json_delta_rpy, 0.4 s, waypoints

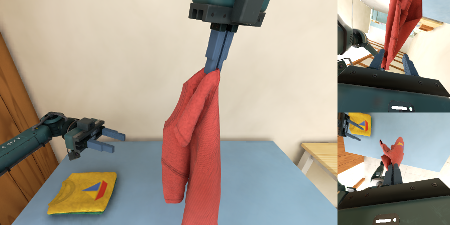R 419 -81 1377, 11 11 -99, 42 -90 -5, 2. L 484 153 1151, -26 -96 -13, 96 -25 -8, 51. Base. Head 0 28. Camera 121 0 1442, 88 0 -47, 0 -100 0

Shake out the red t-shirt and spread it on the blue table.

{"right": {"position": {"x": 0.9, "y": 6.7, "z": 0.6}, "rotation": {"roll": -2.1, "pitch": -3.5, "yaw": 5.4}, "grip": 0.00}, "left": {"position": {"x": 7.9, "y": -0.5, "z": -33.7}, "rotation": {"roll": -2.8, "pitch": -4.1, "yaw": -4.8}}, "base": {"forward": -0.2, "left": 0.0, "turn_left": 0.0}}
